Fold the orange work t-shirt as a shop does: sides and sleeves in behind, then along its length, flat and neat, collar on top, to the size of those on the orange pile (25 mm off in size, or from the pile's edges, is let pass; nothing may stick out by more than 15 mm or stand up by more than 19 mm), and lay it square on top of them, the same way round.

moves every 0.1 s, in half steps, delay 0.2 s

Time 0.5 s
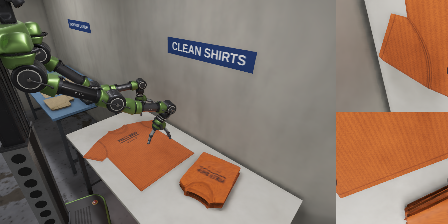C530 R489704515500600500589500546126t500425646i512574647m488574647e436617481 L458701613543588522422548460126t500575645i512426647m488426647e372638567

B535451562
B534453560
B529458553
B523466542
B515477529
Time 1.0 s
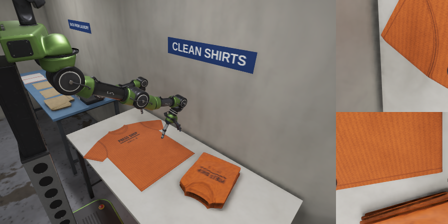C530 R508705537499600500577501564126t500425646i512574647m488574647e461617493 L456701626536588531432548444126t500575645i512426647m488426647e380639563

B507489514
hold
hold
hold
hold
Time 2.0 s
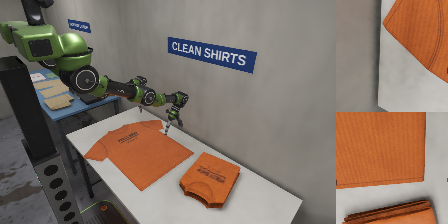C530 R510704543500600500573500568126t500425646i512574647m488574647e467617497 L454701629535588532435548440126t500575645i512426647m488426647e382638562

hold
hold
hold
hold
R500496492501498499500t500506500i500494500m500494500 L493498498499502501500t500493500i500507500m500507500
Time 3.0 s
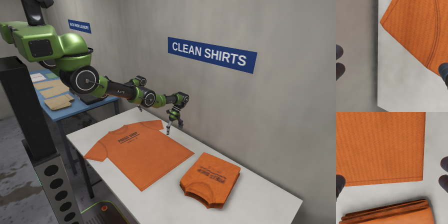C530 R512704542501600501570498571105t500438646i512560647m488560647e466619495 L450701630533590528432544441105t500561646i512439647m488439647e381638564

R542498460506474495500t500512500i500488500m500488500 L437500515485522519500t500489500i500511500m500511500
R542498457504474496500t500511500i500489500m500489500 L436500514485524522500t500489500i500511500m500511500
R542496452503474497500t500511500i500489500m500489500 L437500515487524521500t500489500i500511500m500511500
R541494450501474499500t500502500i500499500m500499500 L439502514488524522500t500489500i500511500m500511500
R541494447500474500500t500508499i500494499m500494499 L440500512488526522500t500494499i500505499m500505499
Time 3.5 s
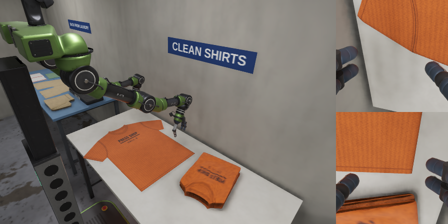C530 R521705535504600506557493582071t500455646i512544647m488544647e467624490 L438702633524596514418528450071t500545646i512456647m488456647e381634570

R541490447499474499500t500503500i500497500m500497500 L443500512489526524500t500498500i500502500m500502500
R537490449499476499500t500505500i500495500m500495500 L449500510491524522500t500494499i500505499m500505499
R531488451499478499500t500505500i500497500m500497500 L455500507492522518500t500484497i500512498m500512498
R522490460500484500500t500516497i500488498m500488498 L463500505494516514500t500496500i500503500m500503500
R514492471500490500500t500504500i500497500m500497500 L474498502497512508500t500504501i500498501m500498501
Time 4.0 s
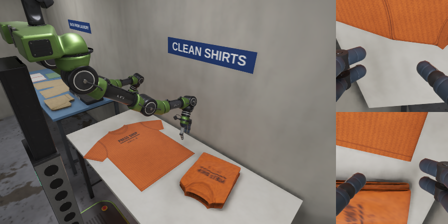C530 R530703525503600507541493591059t500462646i512538647m488538647e469626485 L427703636511599504408511464049t500533645i512466646m488466646e382629575

R506494483500494500500t500497500i500500501m500500501 L484498501500506506500
Rt500492501i500504501m500504501
Lt500502500
R497498497
hold
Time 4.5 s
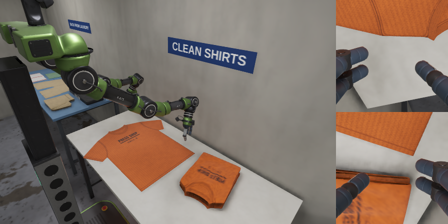C530 R532703522502600507537493593056t500463645i512536647m488536647e469627483 L424703637507600502405507468055t500537646i512465647m488465647e382628575

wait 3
R495496494 L496496493
R495494494
L495496494
L496496496
hold
hold
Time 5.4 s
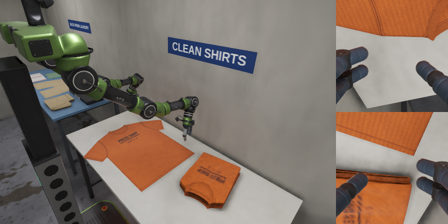C530 R532702521502600507537493593056t500463645i512536647m488536647e469628482 L424703636507600503405507468055t500537646i512465647m488465647e382629575

hold
R496502498 L497502497
R496512498e504508504 L497512497e507502507
R496526498e504524504 L497526497e507518507
R497542497e504538504 L497542497e507534507
R497556497e505542506 L499556499e507540507
R497562497e508544506 L499562499e508542509
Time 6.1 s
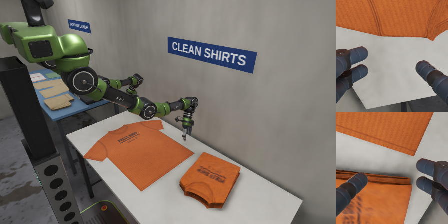C530 R531705521502600507537493593056t500463645i512536647m488536647e469632482 L424706636507600502405507468055t500537646i512465647m488465647e382633575

R497564497e508544506 L497562497e507542507
R497556497e505544506 L497554497e505544506
R497552497e504546504 L496552496e505544506
R497550497e504546504 L496552496e505544506
R497550497e504546504 L496550496e505544506
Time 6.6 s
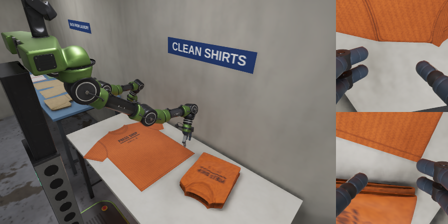C530 R531718521502600507537493593056t500463645i512536647m488536647e469643483 L424718636507600502405507468055t500537646i512465647m488465647e382643575

R497550497e505544506 L497550497e505544506
R499550499e505544506 L497550497e505544506
R499550499e504546504 L497550497e505544506
R497550497e504546504 L497552497e505544506
R497550497e504546504 L497550497e505544506
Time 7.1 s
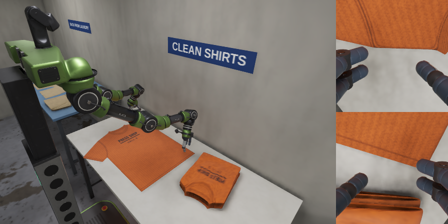C530 R532729521502600507537493593056t500463645i512536647m488536647e469653483 L424729636507600502405507468055t500537646i512465647m488465647e382654575

R497550497e504546504 L497550497e505544506
R497548497e504548504 L497548497e505546506
R497542497e503550503 L497542497e503548503
R497532497e501544501 L497530497e503542503
Re503526503 L497516497e503524503
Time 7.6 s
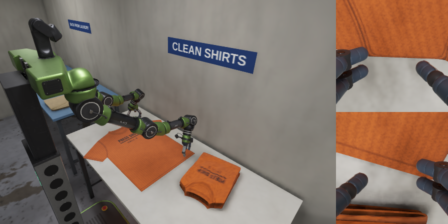C530 R532739521502600507537493593056t500463645i512536647m488536647e469664482 L424739636507600502405507468055t500537646i512465647m488465647e382665575

hold
hold
hold
R494502497 L496502496499500501500
R493504496497500500500 L493504493
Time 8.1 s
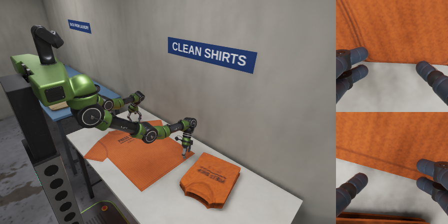C530 R531742521502600507537493593056t500463645i512536647m488536647e468669482 L424742636507600502405507468055t500537646i512465647m488465647e382669575

R487508493496500501500 L488510490498500504500
R485512490493500501500 L482514487498500507500
R483516488491500503500 L481516485497500508500
R482518487 L481518485498500507500
R483520488494500503500 L482520484497500506500
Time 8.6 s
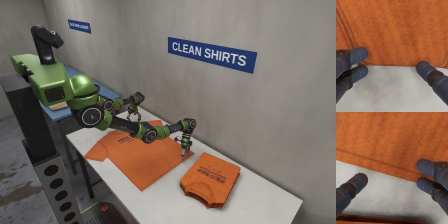C530 R530744520501600503537496593056t500463645i512536647m488536647e468669483 L422745635503600501405503468055t500537646i512465647m488465647e382669575

R483522488 L482520484498500504500
R488518490 L483516485
R490512493499500501500 L486512488
R495506494
hold
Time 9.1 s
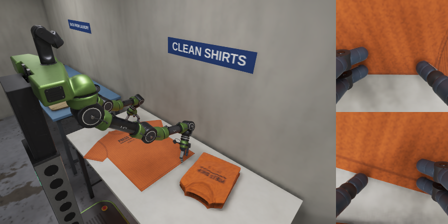C530 R527749518500600501537499593056t500463645i512536647m488536647e467669483 L419749632500600500405500468055t500537646i512465647m488465647e381671573

hold
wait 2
R494500500 L500500497
R494504503 L500504497
R493506504 L500506497
R494506505 L500506497
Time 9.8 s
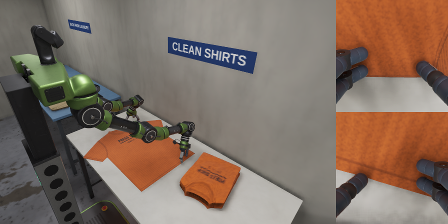C530 R527749518500600500537500593056t500463645i512536647m488536647e468668483 L418749632500600500405500468055t500537646i512465647m488465647e381671573

Li500499500m500499500
hold
hold
L497506497i500498500m500498500
Rt500501501
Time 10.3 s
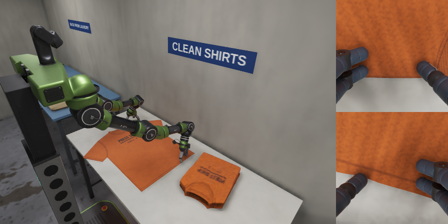C530 R527750519500600500537500593056t500462645i512535646m488535646e469667484 L418750632500600500405500468055t500538645i512465646m488465646e381670574

L497506497
Ri500502501m500502501
Lt500499500i500498501
R496506498t500505500i500495500m500495500 Lt500495500i500504500m500504500
hold
Rt500505500i500495500m500495500 Lt500495500i500505500m500505500
Rt500505500i500495500m500495500 Lt500495500i500505500m500505500
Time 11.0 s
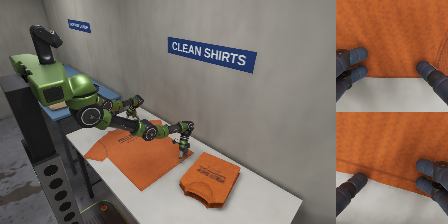C530 R527750519500600500537500593053t500464646i512534647m488534647e469666485 L419750632500600500405501468053t500536645i512466646m488466646e381670574

Rt500505500i500495500m500495500 Lt500495500
Rt500505500i500495500m500495500 Lt500495500i500504500m500504500
Rt500505500i500495500m500495500 Lt500495500i500504500m500504500
Rt500505500i500495500m500495500 Lt500495500i500504500m500504500
Rt500505500i500495500m500495500 Lt500495500i500504500m500504500
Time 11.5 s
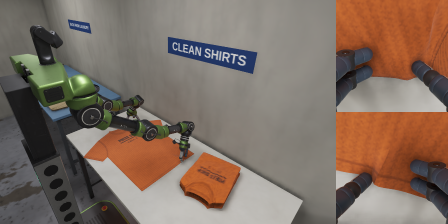C530 R527750519500600500537500593042t500469646i512528647m488527646e469666485 L419750632500600500405500468042t500531645i512471646m488471646e381670574

Rt500505500i500495500m500495500 Lt500495500i500504500m500504500
Rt500505500i500495500m500495500 Lt500495500i500504500m500504500
Rt500505500i500495500m500495500 Lt500496500i500504500m500504500
Rt500505500i500495500m500495500 Lt500496500i500504500m500504500
Rt500505500i500495500m500496500 Lt500496500i500504500m500504500
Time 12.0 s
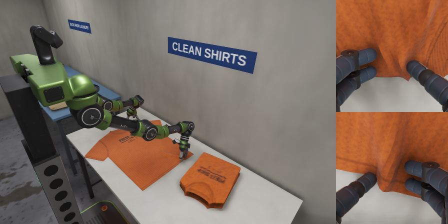C530 R527750519500600500537500593029t500475646i512521646m488521646e469666485 L419750632500600500405500468031t500524645i512475646m488476646e381670574

Rt500505500i500495500m500496500 Lt500496500i500504500m500504500
Rt500505500i500495500m500496500 Lt500496500m500504500
Rt500505500i500495500m500496500 Lt500496501i500504501m500504501
Rt500504500i500495500m500496500 Lt500496501m500504501
Rt500504500i500495500m500496500 Lt500496500i500504500m500504500
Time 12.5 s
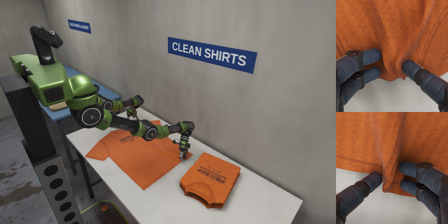C530 R527750520500600500537500593017t500481645i512515647m488515646e469666485 L419750632500600500405500468021t500519645i512480646m488481646e381670574

Rt500504500i500495500m500496500 Lt500495500i500505500m500506500
Rt500504500i500495500m500495500 Lt500495500i500506500m500506500
Rt500504500i500495500 Lt500495500m500505500
Rt500504500i500495500m500495500 Lt500495500i500505500m500506500
Rt500504500i500495500m500495500 Lt500495500i500505500m500506500
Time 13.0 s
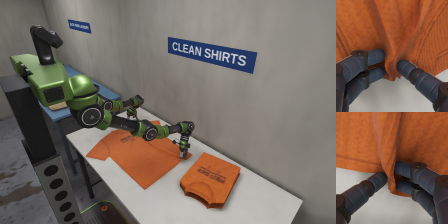C530 R527750520500600500537500593006t500487645i512509647m488510646e469666485 L419750632501600500405501468009t500513645i512485647m488487647e381670574

Rt500504500i500494500m500495500 Lt500495500i500505500m500506500
Rt500499500i500497500m500494500 Lt500495500i500506500m500506500
Ri500499499m500494499 Lt500499499i500507499m500502499
Rt500502499i500497499m500495499 Li500508499
Rt500512495i500490496m500492496 Lt500492497i500506497m500507497
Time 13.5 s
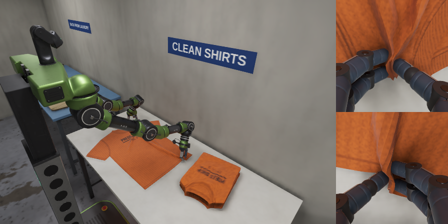C530 R527749520500600501537499593002t500487646i512506647m488506647e469666485 L419749632501600500405501468003t500510647i512489648m488490648e381670574

Rt500522490i500483492m500485492 Lt500482492i500513494m500515494
Rt500528484i500478488m500479488 Lt500473485i500520490m500522490
Lt500471483i500523488m500524488
hold
Rm500480489 Lt500472483
Rt500525486
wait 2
L496506496
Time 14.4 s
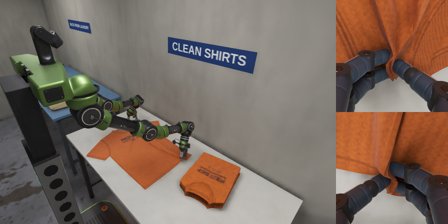C530 R527750520500600501537499593000t500491644i512504646m488505646e469666485 L419750632501600500405501468000t500508645i512490647m488491647e381670574

R496504496
hold
hold
hold
hold
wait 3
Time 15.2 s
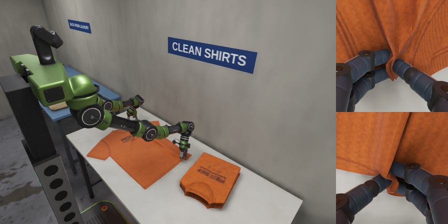C530 R527750520500600501537500593000t500492644i512504646m488505646e469667484 L419750632501600500405501468000t500508645i512490647m488491647e381670574

R496502496 L496504496
hold
hold
hold
hold
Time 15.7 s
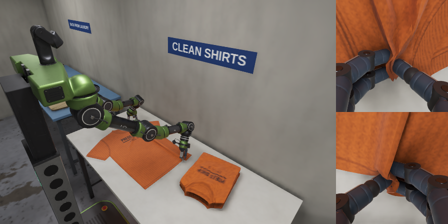C530 R526750520500600500537500593000t500492643i512504647m488505647e468667484 L419750632501600500405501468000t500508645i512490647m488491647e381671574

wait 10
R499500496 L496502496
R499492496e504482504 L496494496e504482504
R499478496e504470504 L494480497e505470506
R497462497e504454504 L496464498e505452506
R497446497e503446503 L496446498e504444504
R496434496e500446500 L496434496e503442503
R496432496e501442501 L496432496e503440503
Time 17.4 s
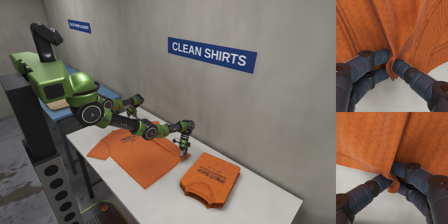C530 R527745520500600500537500593000t500492643i512505647m488505647e468663484 L419745632500600500405500468000t500508645i512490647m488492647e381666573

R496432496e501440501 L497434497e504438504
R497438497e504436504 L497438497e505434506
R497440497e504434504 L499440499e505434506
R497440497e505434506 L499440499e505434506
R497440497e504436504 L497438497e505436506
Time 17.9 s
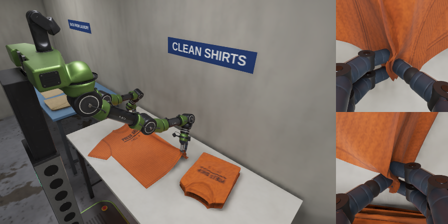C530 R526732520500600500537500593000t500492643i512505647m488505647e467652484 L419732632500600500405500468000t500508645i512490647m488492647e381655573

R497442497e505434506 L497442497e505434506
R497444497e505434506 L496442498e505434506
R499442496e505434506 L496444498e505434506
R497442497e505434506 L496442498e505434506
R497442497e505434506 L497442497e505434506
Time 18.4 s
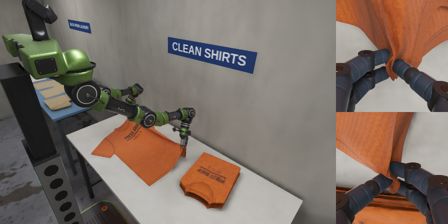C530 R527721520500600500537500593000t500492643i512505647m488505647e467641484 L419721632500600500405500468000t500508645i512490647m488492647e380644573

R496442496e505434506 L497442497e505434506
R496440496e505434506 L497440497e505434506
R496440496e504434504 L497440497e505434506
R497442497e507432507 L497442497e507432507
R497452497e511426509 L497452497e510428510
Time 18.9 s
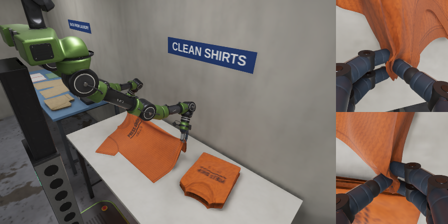C530 R526709520500600500537500593000t500492643i512505647m488505647e467629483 L419709632500600500405500468000t500508645i512490647m488492647e380632573

R499464496e512434510 L497464497e510438510
hold
R497488497
hold
hold
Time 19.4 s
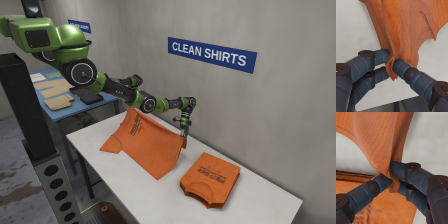C530 R526703519500600500537500593000t500492643i512505647m488505647e468620484 L419703632500600500405500468000t500508645i512490647m488492647e381623573

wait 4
R499496496
R499494496501500499500 L499494499501500499500
R500492497503500497500 L500492500502500496500
R500492497507500496500 L499490501503500494500
R501490499510502496500 L500488503503498492500
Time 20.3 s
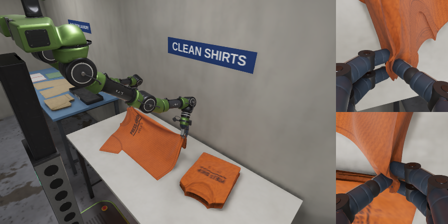C530 R527703520500600501537499593000t500492643i512505647m488505647e468621484 L419703632501600500405501468000t500508645i512490647m488492647e381624573

R503488500513502496500 L501486504505498487500
R507482502514504495500 L503484506505498485500
R508480503517504492500 L505482509508498482500
R511476506520504492500 L507476510508496479500
R511474506523504489500 L508472512509494478500
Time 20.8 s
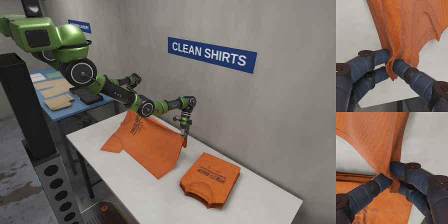C530 R528701520503600508538491592000t500492643i512505647m488505647e465626480 L420701633508600503406509467000t500508645i512490647m488492647e377628571

R515468508526506489500 L508468514509494475500
R517464509527506488500 L511464514511494471500
R518458510529508487500 L512460516512494469500
R518456513530508485500 L514456517512492469500
R517454515530508485500 L515454519512492469500
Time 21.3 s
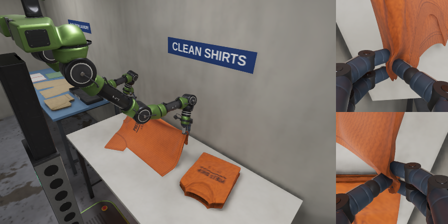C530 R531695523511596524540473588000t500493643i512505647m488505647e461633474 L423695636525596510410527465000t500508645i512490647m488492647e371634567

R519450515532508484500 L518450519514490468500
R519446518532510484500 L519446518515490469500
R519442518532510484500t500522487 L518442519516490468500
R519438518530512482500 L518438519515488469500
R521436516530512482500 L518436519515488469500
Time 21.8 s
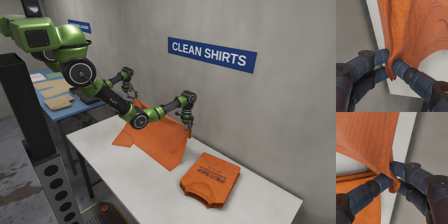C530 R536685527523587543541451577000t500493643i512505647m488505647e457637469 L427685641544587521421548463000t500508645i512490647m488491647e366638564

R519434518530512482500 L521432519515488469500
R519432518527512482500 L519432518516488471500
R518432516526510484500 L519430518515488472500
R518432516523510484500 L516432517515488475500
R518430516522510485500 L516432517515490478500
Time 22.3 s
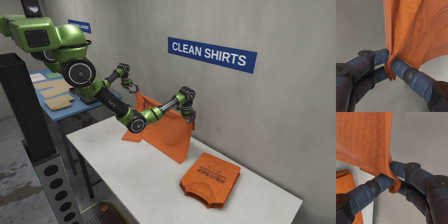C530 R540672531537574557540432562000t500493643i512505647m488505647e455640466 L432672645559574534436568463000t500507645i512490647m488491647e363640562

R518430516520512486500i500478488 L515432516513490479500
R515430516519510488500 L517430515512490481500
R514430515519510488500 L515430513512490481500
R514428515516510488500 L515428513512490483500
R515428513516510488500 L514428512512490483500
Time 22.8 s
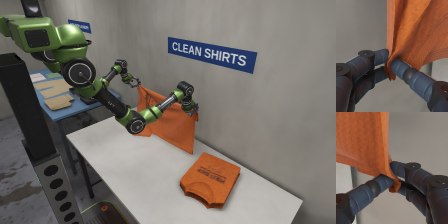C530 R544658535548561563537421548000t500493643i512505647m488505647e455640465 L436658649566561544450579466000t500507645i512490647m488491647e363641562

R512426513515510486500 L514426512512490486500
R511428512513510488500 L512426510512490486500
R510428510513508488500 L511426509510492488500
R508428509512508489500 L508426509510492488500
R507428507512508489500 L508428509510492488500
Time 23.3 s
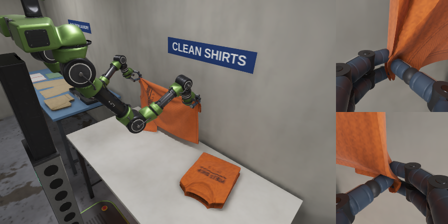C530 R548644538557550565533413537000t500493643i512505647m488505647e456639467 L439644652568550554461587469000t500507645i512490647m488491647e365639563

R507428507510508490500 L507430507510492488500
R507432504510508490500 L507432504509494489500
R507436504509506492500 L507436504507494490500
R506444503507506493500 L506442503506494492500
R503448503506504495500 L503448503506494495500
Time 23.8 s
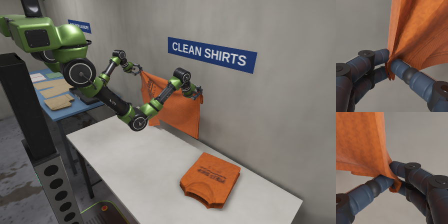C530 R550629540564541565528409529000t500493643i512505647m488505647e458637469 L441630654569541560469591473000t500507645i512490647m488491647e367637565

R501456501506504495500 L501456501506496495500
R500462500 L501462501504496496500
R500470500504502496500t500521488 L500468500
R500474500503502497500 L500474500503498497500
R500480500 L499482499
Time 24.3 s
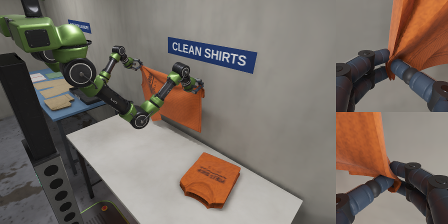C530 R551620541567536565526407525000t500494642i512505647m488505647e460635471 L442620655568536564474593476000t500507645i512490647m488491647e369635567

R499484499501502499500 L499488499
hold
hold
L496496498
hold
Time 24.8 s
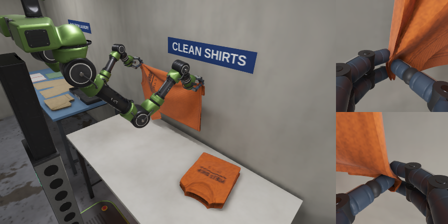C530 R551617541568534564525406523000t500495642i512505647m488505647e460634471 L442618655568535564474594476000t500507645i512490647m488491647e369635568

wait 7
R496500496 L496500496
R493500493 L493500493
R489504488 L489504488
R484506483499500501500 L482506484
R477512475 L475510477499500501500
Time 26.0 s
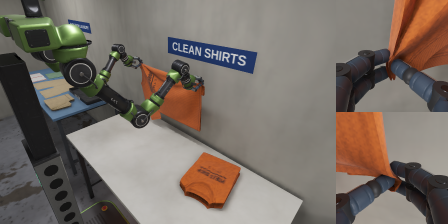C530 R550618541568534564525406523000t500495642i512505647m488505647e459635471 L442618654568535564474594476000t500507645i512490647m488491647e369635567

R470514471497500503500 L470514471497500503500
R463520464497500503500 L463520464
R459524459497500503500 L457526461497500503500
R456532456497500503500 L455530458497500503500
R456534456497500503500 L455532458
